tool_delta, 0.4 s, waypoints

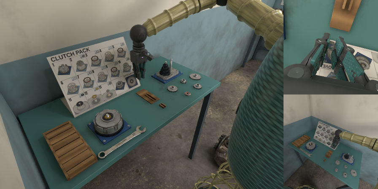R -17 505 850, 0 100 0, -78 0 -63, 15. Base. Camera 597, 0 60 80, 100 1 0

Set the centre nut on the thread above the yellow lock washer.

R556607492500500426486 B500500500
